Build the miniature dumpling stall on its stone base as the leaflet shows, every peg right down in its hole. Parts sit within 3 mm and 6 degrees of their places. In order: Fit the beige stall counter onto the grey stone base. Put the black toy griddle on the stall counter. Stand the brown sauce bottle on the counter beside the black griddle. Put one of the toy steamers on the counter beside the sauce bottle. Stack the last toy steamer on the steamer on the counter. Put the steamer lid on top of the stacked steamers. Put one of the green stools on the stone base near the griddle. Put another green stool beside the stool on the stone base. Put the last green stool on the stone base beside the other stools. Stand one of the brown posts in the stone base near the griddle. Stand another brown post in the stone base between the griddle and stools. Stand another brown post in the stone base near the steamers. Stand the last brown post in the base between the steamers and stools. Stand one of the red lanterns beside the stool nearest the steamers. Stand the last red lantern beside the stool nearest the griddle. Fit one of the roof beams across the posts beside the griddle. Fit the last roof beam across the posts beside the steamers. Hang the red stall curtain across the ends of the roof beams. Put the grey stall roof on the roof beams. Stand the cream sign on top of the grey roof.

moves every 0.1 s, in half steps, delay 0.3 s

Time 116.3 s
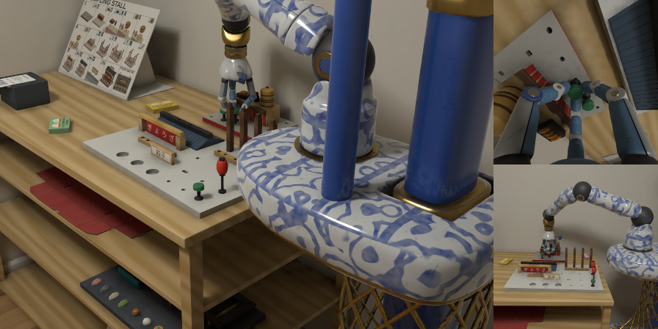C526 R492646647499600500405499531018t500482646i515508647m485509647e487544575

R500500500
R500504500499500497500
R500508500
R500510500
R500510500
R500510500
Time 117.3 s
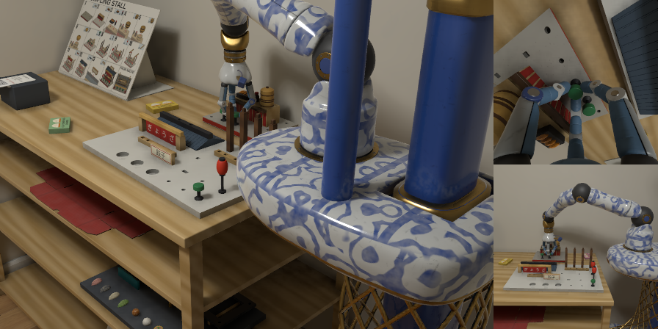C526 R492649647501600500405501531018t500482646i515508647m485509647e486546576

Rt500504499i495497498m505497498
R500498500t500501500i499500500m501500500
Rt500499500i501501500m499500500
Rt500498500i501501500m499501500
R500494500t500498499i502501499m498501499
R498486499t500497500i502501500m498501500
R499470497t500495500i505503500m495503500
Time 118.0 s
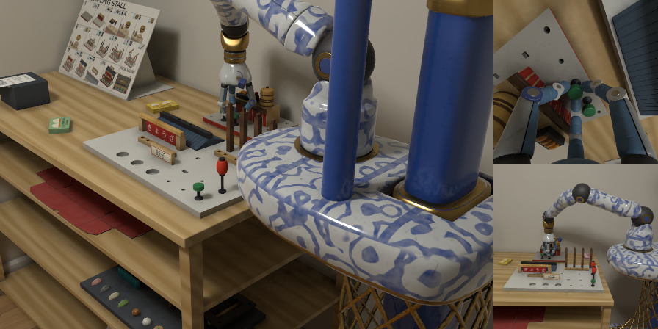C526 R492649647501600500405500531022t500480647i516509647m484509647e486546576

R501452494t500496500e497474485
R498430486t500498500e496458473
R493414474e498442461
R492412455e497434446
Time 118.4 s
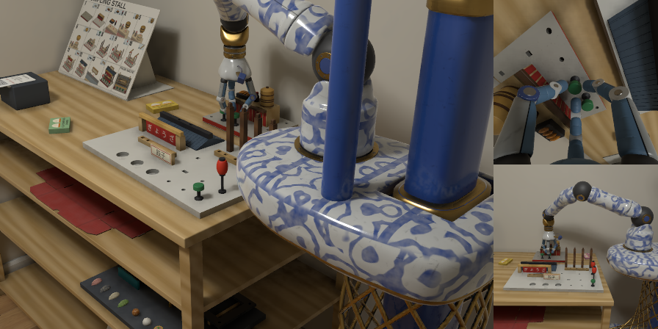C526 R492644646500600500405500531029t500476647i519511647m481511647e486544575

R489420435e494432434
R486436418e492434424
R484452406e494438416
R482470400e499446416
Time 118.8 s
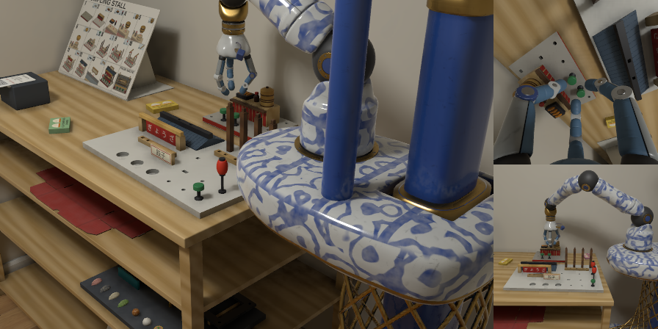C526 R490626639500600501405500531033t500475647i522512647m479512647e486532566

R481484398e503454416
R480496395498500499500e504460419
R481504393e508464421
R481510393e512468425
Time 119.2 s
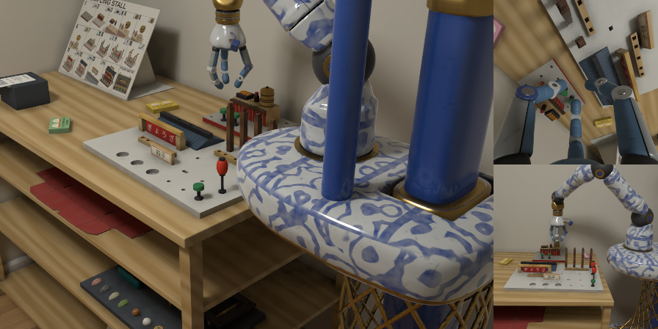C526 R486617615500600501405499531033t500475647i522512647m479512647e485515543

R480514395e515474429
R482516396e517478432
R482518396e519480433
R481520398e519484438
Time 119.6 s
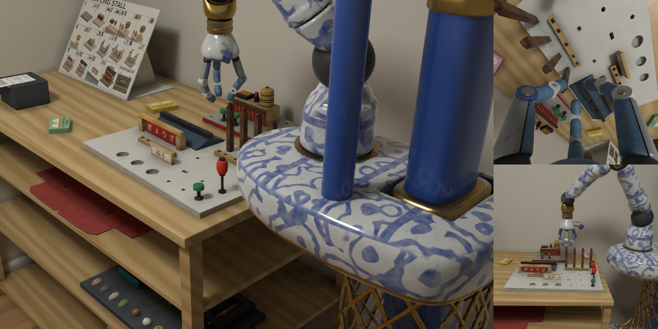C526 R482619592500600501405499532033t500475647i522512647m479512647e488508526

R481522398e520488440
R483526399e517492446
R482532400e513498450
R482542405499500502500e503504459
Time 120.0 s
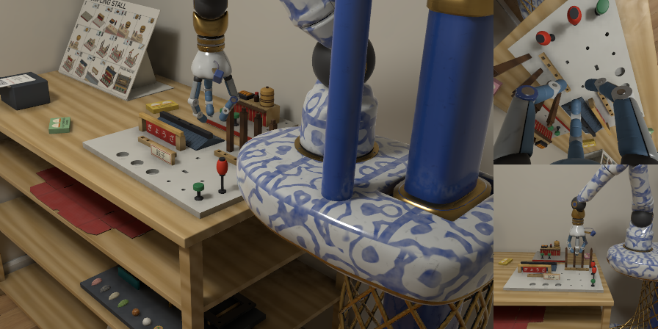C526 R479623572500600501405500532033t500475647i522512647m479512647e492505515

R483550412e493512467
R488560428e476520481
R492566446e463528497
R495554470
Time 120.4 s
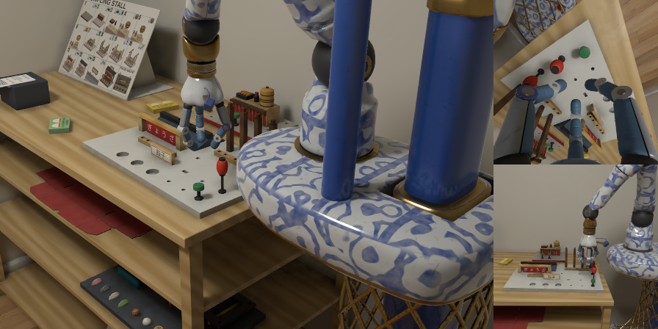C526 R475632548500600502405499532033t500475647i522512647m479512647e494505501

R498538490
R500518500
R499504502
hold
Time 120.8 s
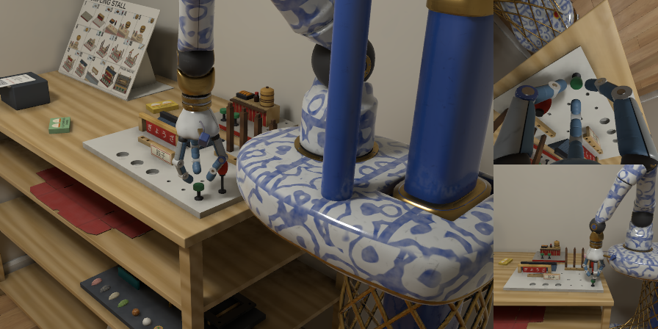C526 R473643541500600502405500532033t500475647i522512647m479512647e488510501

hold
R499508502
R497518501498502499500
R497520501
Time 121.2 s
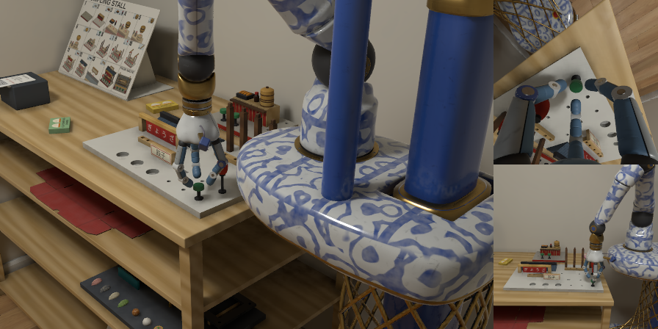C526 R473645541500600501405500532033t500475647i522512647m479512647e486511502

R500518500
R502510501
R502504501
hold
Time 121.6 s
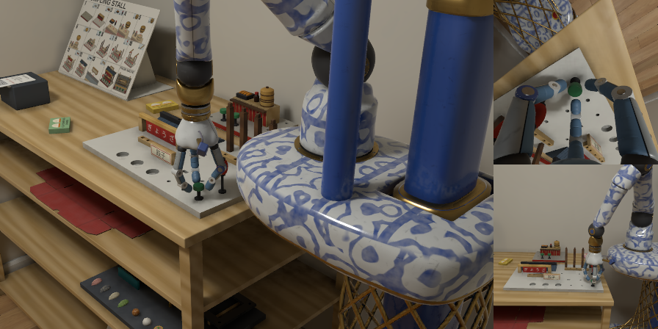C526 R473648541501600500406500533033t500475647i522512647m479512647e483513504

hold
Rt500503500i497498500m503498500
Rt500505500i495497500m505497500
Rt500505500i495497500
Rt500505500i495497500m505497500
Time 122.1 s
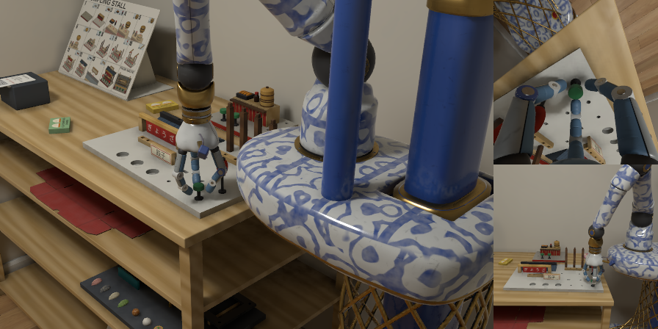C526 R473649541500600500405500533032t500476647i521512647m479512647e482514505

Rt500505500i495497500m505497500
Rt500505500i495497500m505497500
Rt500503499i496498498m504497498
Rt500506497i491495495m508495495
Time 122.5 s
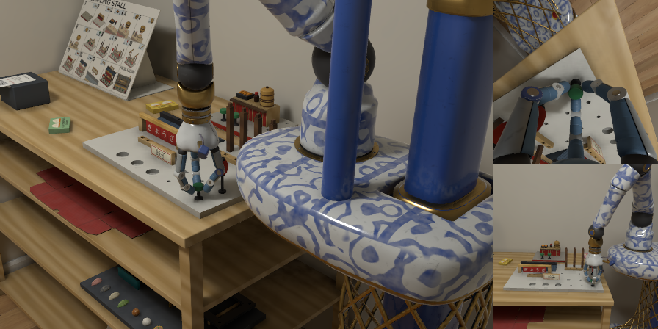C526 R473649541500600500405500533021t500481647i516509647m484509647e482514505

Rt500508495i489494493m511494493
hold
hold
Rt500507497m510494495
Ri490494495
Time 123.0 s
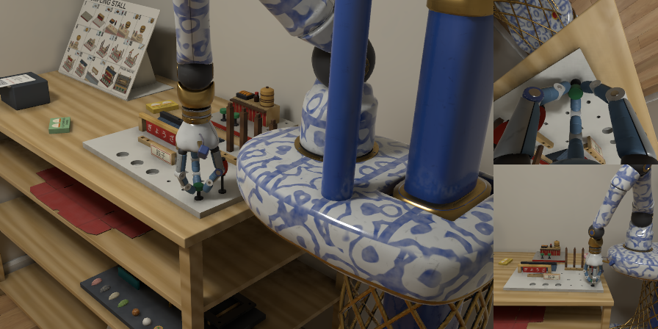C526 R473649541500600500405500533018t500482646i515508647m485509647e482514505

R500498500
R500490500
R500480500
R500464500
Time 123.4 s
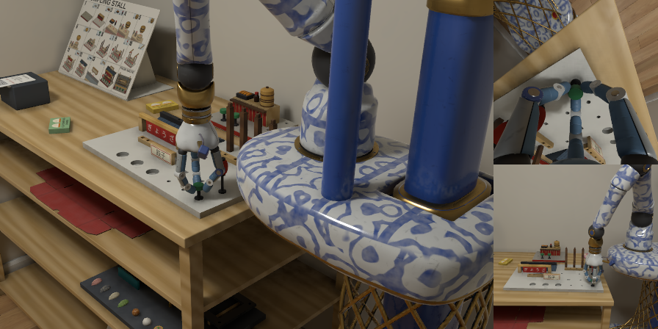C526 R473649541500600500405500533018t500482646i515508646m485508647e482514505

R501450503
R503432511e554462479
R507416526e564458482
R514414543e559462495
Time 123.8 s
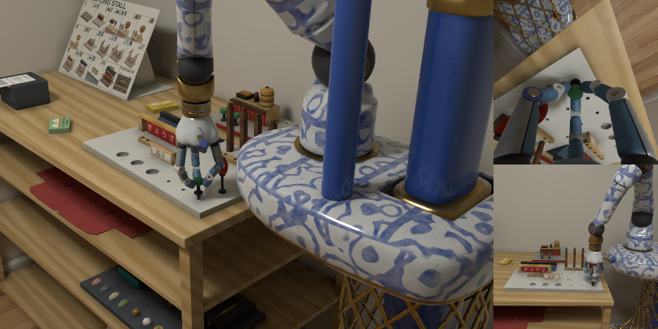C526 R473645541500600500405500533018t500482646i515508646m485508647e486511503

R518420561e545470508
R519434575e527480521
R523446586e511490531
R526458593e496496538
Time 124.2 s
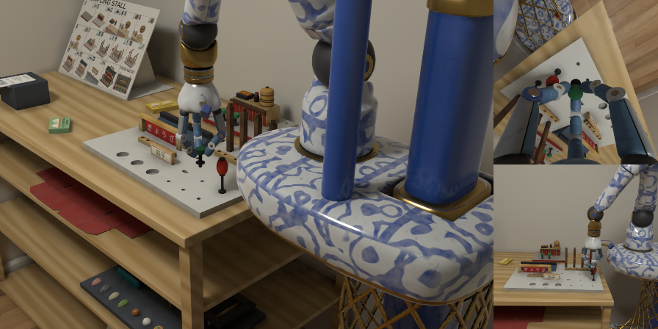C526 R475628546499600500405499533018t500482646i515508646m485508647e499502501

R529466596e486502544
R527474600e476508551
R527482600e473514556
R529488601e470518561
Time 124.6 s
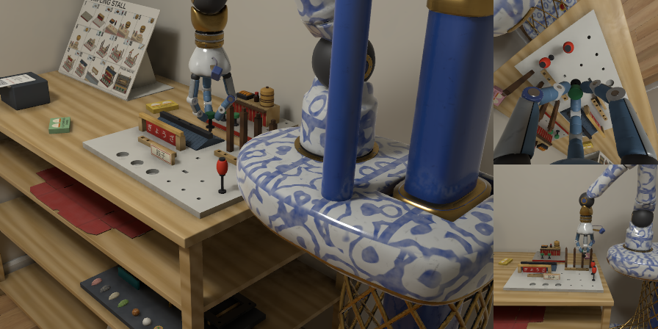C526 R479616564499600499405499533018t500482646i515508646m485508647e503499508

R529490601e470520566
R529496599e473524569
R529500599e475530573
R529508601e480536577
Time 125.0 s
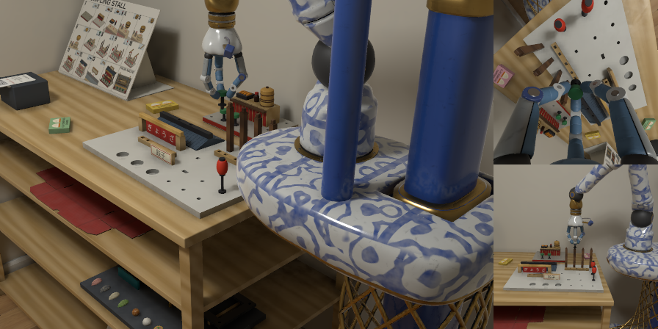C526 R485611586500600499405500532018t500482646i515508646m485508647e497502521

R527516600e482540581
R527528595e487544581
R525538590e491550581
R523554582e495554579
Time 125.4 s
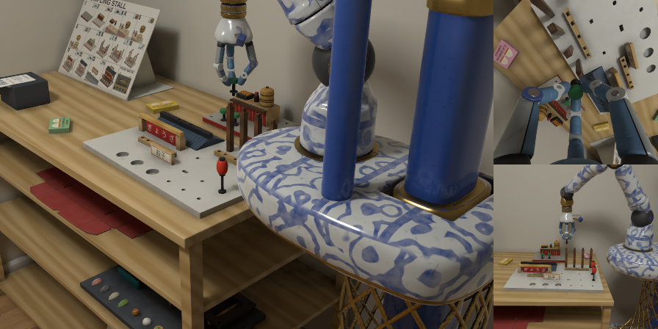C526 R492611608500600499405500532018t500482646i515508646m485508647e491509538

R519570571e497558575
R514582555e496558563
R509588539e495558552
R505580521
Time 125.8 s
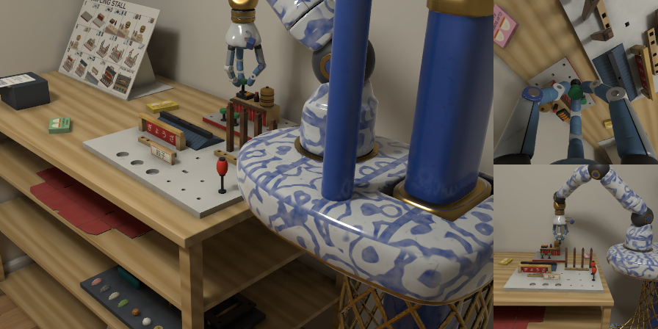C526 R497620628500600499405501532018t500482646i515508646m485508647e489520557

R502564510
R499546502i491494495m509494495
R500530500
R498514499
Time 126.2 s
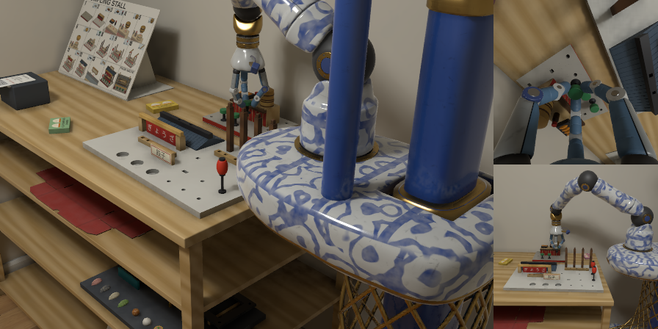C526 R500640638500600499405501532018t500482646i515508646m485508647e488535571

R500504500
hold
hold
hold
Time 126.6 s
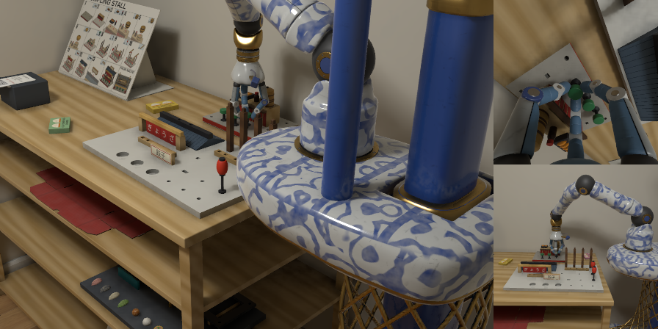C526 R500646638500600500405500533018t500482646i515508646m485508646e488537572

R498500499501498498500
R498502499500498496500
R498506499
R500510500
R500510500
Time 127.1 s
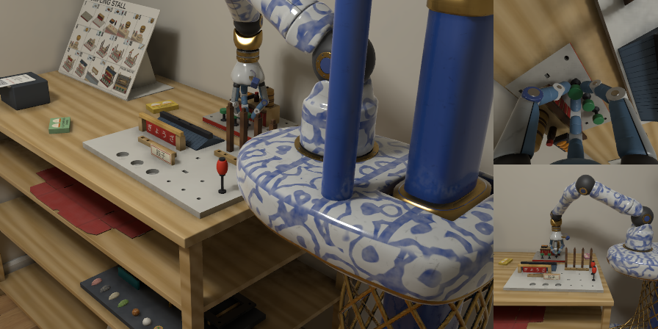C526 R500646638500600500405500532018t500482646i515508646m485508646e488537572

R500510500
R500510500
R500508500
hold
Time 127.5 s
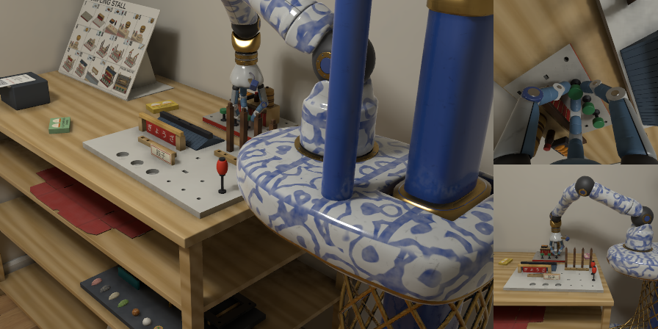C526 R500648638502600500405502532018t500482646i515508646m485508646e487539572

hold
Rt500506497i493496497m507496497
Rt500502499i498499499m502499499
R500498500t500499500i501500500m499500500
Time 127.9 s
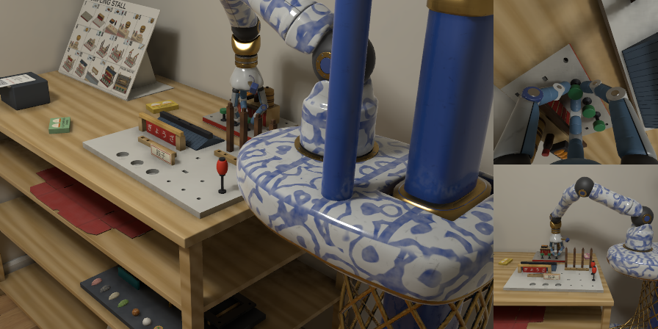C526 R500649638502600500405502532018t500482646i515508646m485508646e487539572

Rt500499500i501501500m499501500
R500494500t500498500i501501500m499501500
R500486500t500498500i502501500m498501500
R499470497t500496500i503502500m497502500e496486487
R498456495500504500500t500497500i503502500m496502500
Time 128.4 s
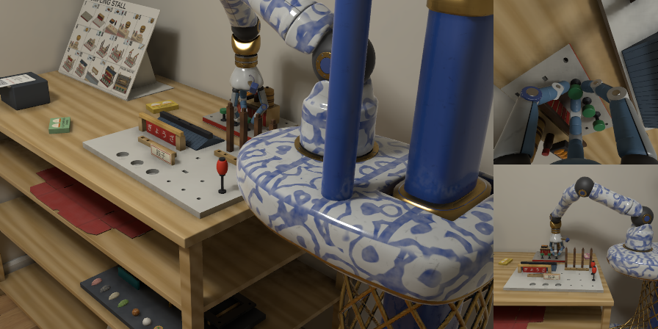C526 R500649638502600500405502532022t500480647i517509647m484509647e487539572

R497452489501514503500
R497456489502522505500
R497466489502528505500i501501500
R497476489502530505500
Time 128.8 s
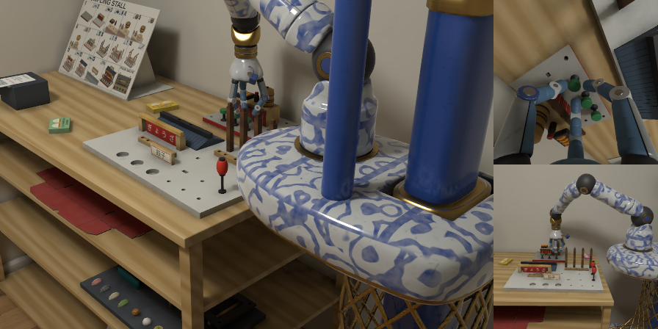C526 R499641637502600501406501534029t500477647i519511647m481511647e486536570

R497480489502530505500
R498480490503530504500
R498480487504530505500e491488477
R496482487504532505500
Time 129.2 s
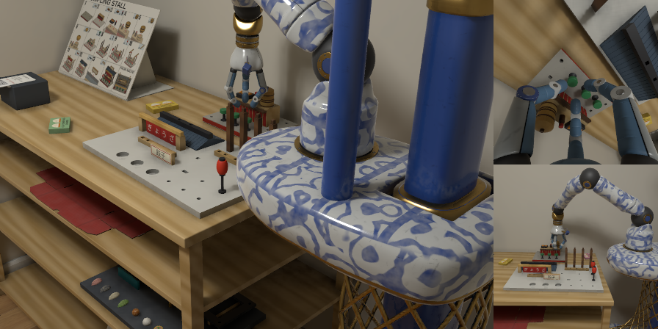C526 R498634634497600503417496556031t500476647i521512647m479512647e487528564

R496484487504530505500
R496484487504530505500
R496484487504530505500
R494484486504530505500
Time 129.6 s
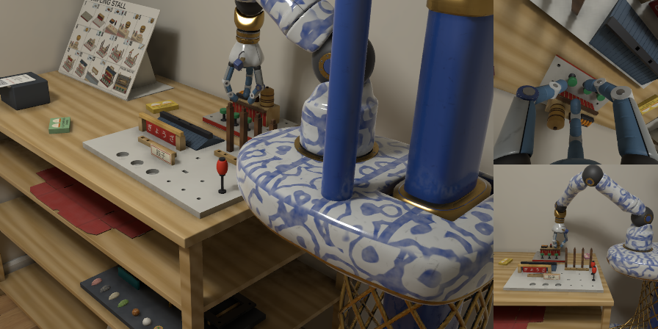C526 R498630632495600507431492572031t500476647i521512647m479512647e486526560

R497484485505530503500
R495484484505530503500
R495486484505530503500
R493488483505530503500e484496467
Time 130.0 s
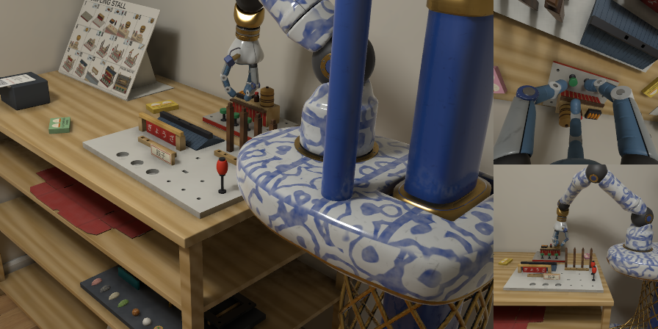C526 R497627628494599513452486586031t500476647i521512647m479512647e485521553

R493486483506530501500
R493486483506530501500
R493488483506530501500
R493488483506530501500
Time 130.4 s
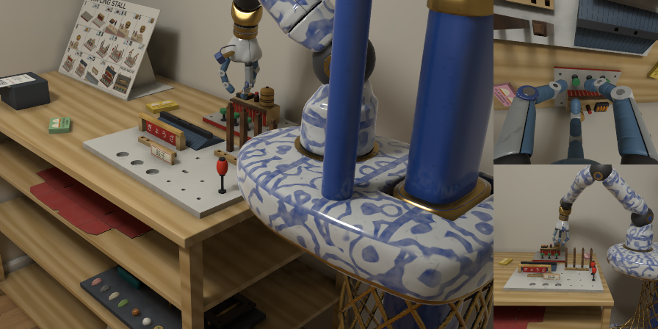C526 R496624625495598518471481594031t500476647i521512647m479512647e483520548

R493488483506530501500
R493488483504530500500
R494490481505530498500
R494490481507530499500e474518455
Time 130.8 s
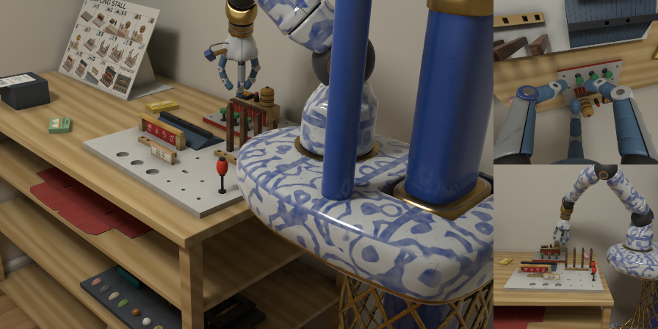C526 R494620621499597524496476597031t500476647i521512647m479512647e480519537

R493490483507530499500
R493490483505530498500
R491490482505530498500
R492490480506530497500
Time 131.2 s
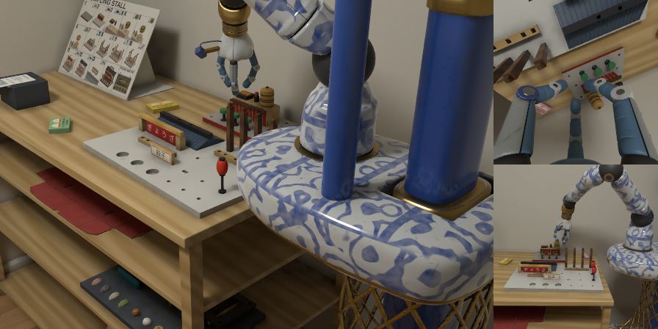C526 R493618618504596528516472595031t500476647i521512647m479512647e476521530

R492492480506532497500
R492492480506530497500
R493492483506530497500
R491494482505530496500
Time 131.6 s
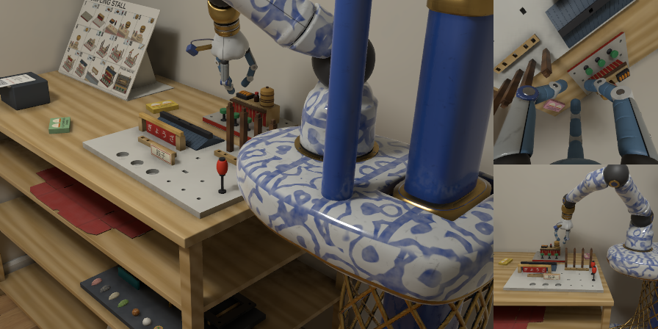C526 R491616614512594531537467587031t500476647i521512647m479512647e471526521

R492494480505530496500
R491496477505530496500e482542470
R489502469505528496500e484544467
R486510466504524497500e486540466
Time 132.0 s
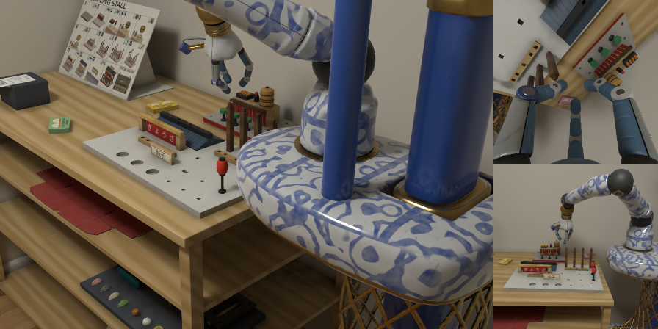C526 R490614610521593531555463575031t500476647i521512647m479512647e466533513

R490520477501514498500
R497528489
R499520497
R501506498500500500500
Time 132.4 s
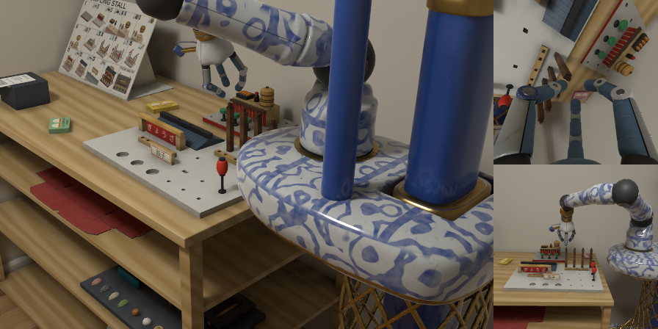C526 R487616603529591529567459561031t500476647i521512647m479512647e463544505

hold
hold
R499506502500502500500
R499514502500504500500
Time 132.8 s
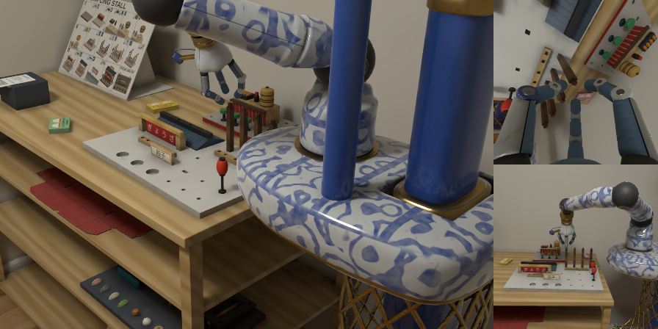C526 R487619602530591529568459561031t500476647i521512647m479512647e462545505

R499524502
R499532502499502502500
R500536500
R500534500
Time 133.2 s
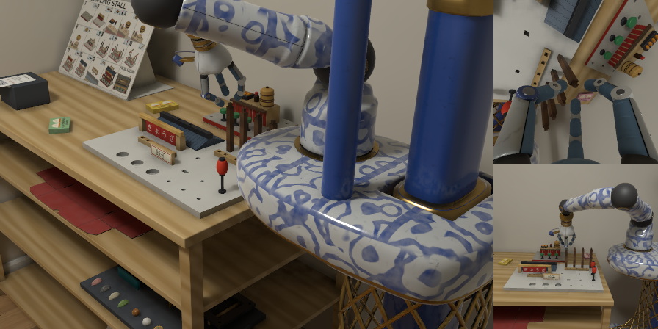C526 R487621602530591528569459560031t500476647i521512647m479512647e462546506

R500526500
R500518500
R500508500
hold
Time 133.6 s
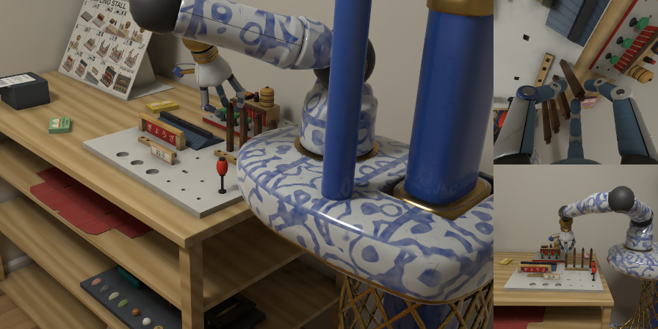C526 R487629602530591527569459560031t500476647i521512647m479512647e461548507

hold
Ri492496501m508496501
hold
Ri491495500m509495500
Rm506497499
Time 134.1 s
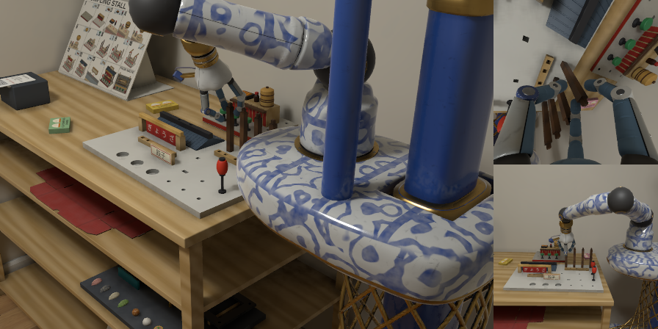C526 R487630602530591527569460560031t500476647i520512647m479511647e460549508

Ri495497498m505497498
Ri492496496m508496496
Ri489495495m511496495
Ri487495494m513496494
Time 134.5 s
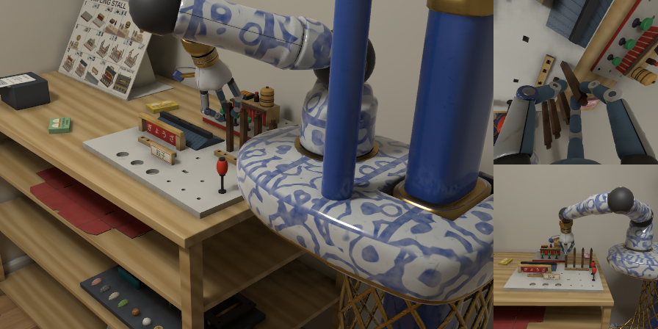C526 R487630602530591527569460560020t500476647i514507648m486507648e460549508

Ri485496493m515497493
Ri483498493m517499492
hold
hold
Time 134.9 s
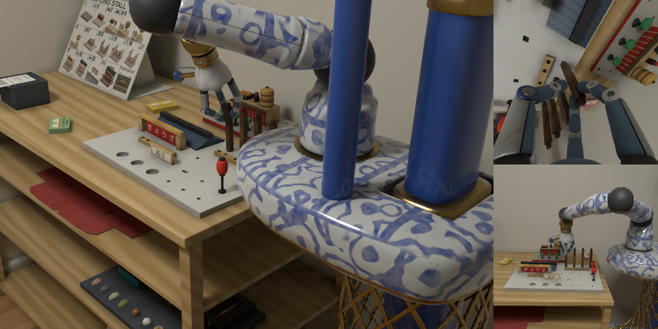C526 R487630602530591527569460560017t500477647i512505647m487505647e460549508

R500492500
R500480500e501500494
R500464500
R502452505
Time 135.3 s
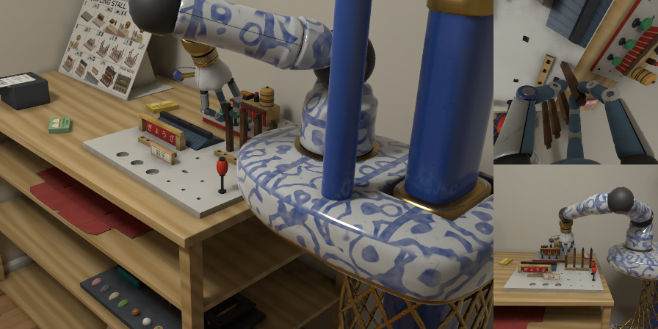C526 R487630602530591527569460560017t500477647i512505647m488505647e460549508

R504446522
R506446544
R509458568
R514474589
